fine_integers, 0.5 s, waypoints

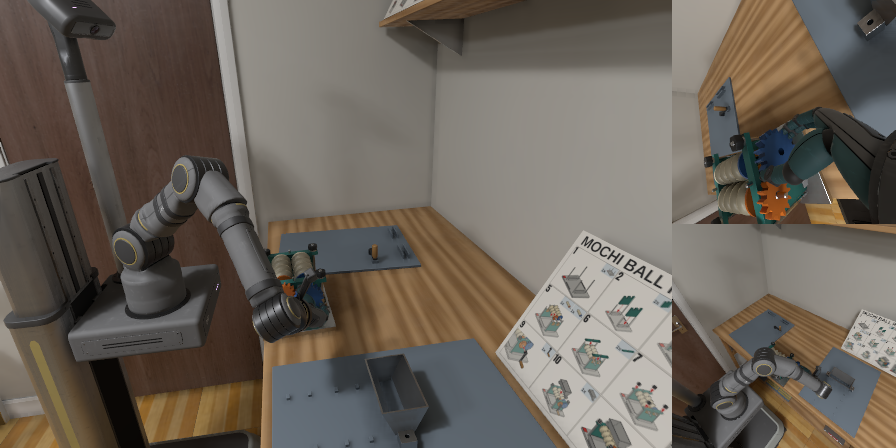R 425 -138 932, -6 100 -4, 59 0 -81, 49, tips 12 9 105, 19 69 105, 7 71 105. Base. Camera 405 -881 1391, 11 92 -37, 99 -13 -5
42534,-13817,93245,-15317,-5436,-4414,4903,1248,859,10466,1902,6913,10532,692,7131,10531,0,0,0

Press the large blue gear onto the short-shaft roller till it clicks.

42284,-12480,92716,-15097,-5237,-4581,3417,1548,3959,9766,1929,5549,10355,392,5531,10131,-2,-7,0
